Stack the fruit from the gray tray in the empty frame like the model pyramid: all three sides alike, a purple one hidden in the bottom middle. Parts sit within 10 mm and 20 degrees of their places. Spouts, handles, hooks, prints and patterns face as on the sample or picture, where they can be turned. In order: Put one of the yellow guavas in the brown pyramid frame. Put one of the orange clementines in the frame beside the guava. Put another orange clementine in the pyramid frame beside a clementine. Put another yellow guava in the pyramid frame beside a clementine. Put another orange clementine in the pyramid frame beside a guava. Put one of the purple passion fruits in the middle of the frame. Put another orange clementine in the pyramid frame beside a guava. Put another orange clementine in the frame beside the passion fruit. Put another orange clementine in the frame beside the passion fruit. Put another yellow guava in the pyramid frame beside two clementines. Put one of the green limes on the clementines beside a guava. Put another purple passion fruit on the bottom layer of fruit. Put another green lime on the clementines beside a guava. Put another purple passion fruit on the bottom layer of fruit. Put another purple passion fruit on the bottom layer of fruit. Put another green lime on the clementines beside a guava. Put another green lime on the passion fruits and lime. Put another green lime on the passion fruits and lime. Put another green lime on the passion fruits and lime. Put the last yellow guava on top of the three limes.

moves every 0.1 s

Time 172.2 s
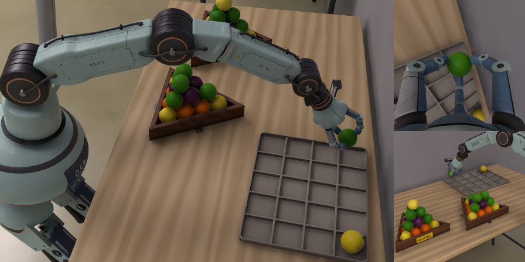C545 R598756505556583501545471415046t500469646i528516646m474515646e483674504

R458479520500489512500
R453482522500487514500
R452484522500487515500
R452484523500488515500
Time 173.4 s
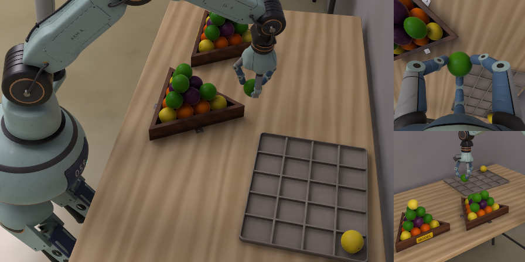C545 R535737536491598515588515454046t500469646i528516646m474515646e463640512

R453487525500487515500
R453487525500487516500
R452488525500487516500
R452490525500488514500
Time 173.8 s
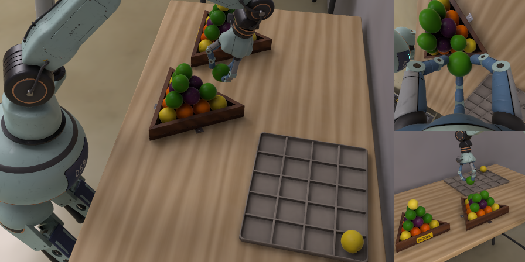C545 R514731547468594512590534471046t500469646i528516646m474515646e459636517

R457496522501491511500
R463502519501494507500
R477508511
R489513505
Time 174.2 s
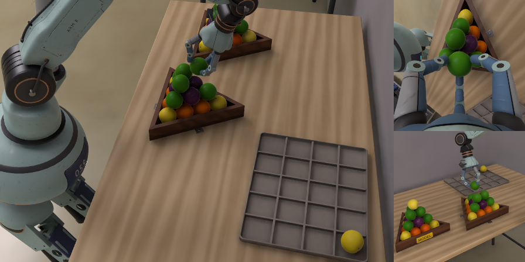C545 R501733554460591510589541478046t500469646i528516646m474515646e455633520

R497510502500500501500
hold
Ri490495496m509494497
hold
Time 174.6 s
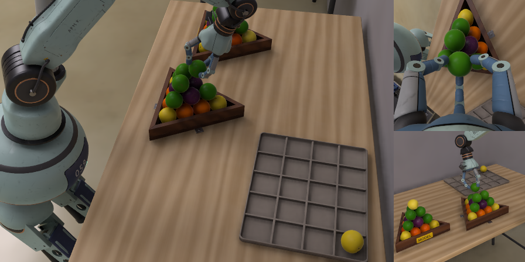C545 R500735555460591509588541478046t500469646i528516646m474515646e456634521

hold
R500507500
R500514500
R501516500
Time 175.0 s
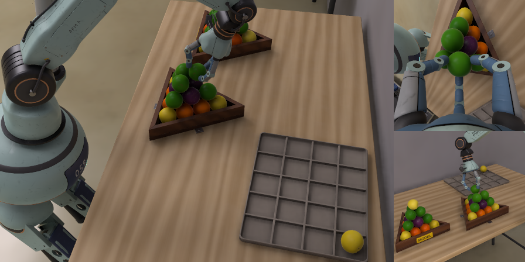C545 R501739555460591510588542478046t500469646i528516646m474515646e457635521

R501516500
R500514500
R500510500t500505498i493496498m507496498
R500505500t500502499i498499499m502499499
